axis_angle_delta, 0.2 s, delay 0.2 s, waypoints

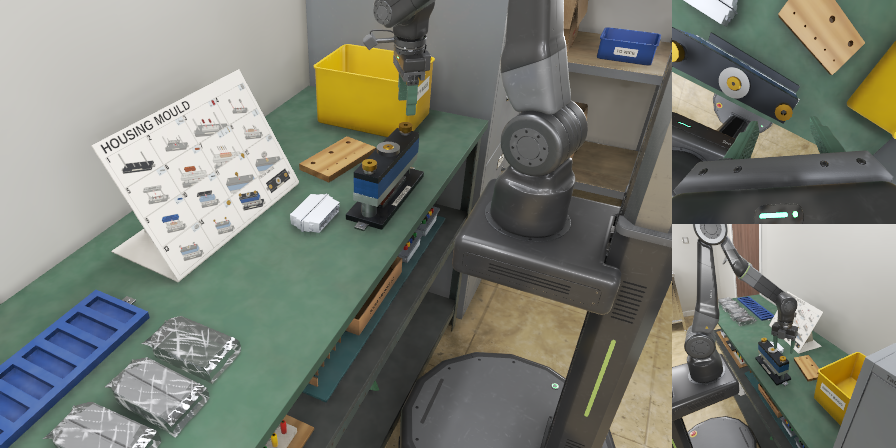R 388 -152 201, 0 -1 -100, 57 -82 1, 71. Base. Camera -60 1014 761, 39 -71 -59, -88 -47 -2

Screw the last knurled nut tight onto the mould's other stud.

position: 0.0 0.1 7.1; rotation: -0.10 0.32 -0.94 0.2; gripper: 8.0
base: 0.0 0.0 0.0
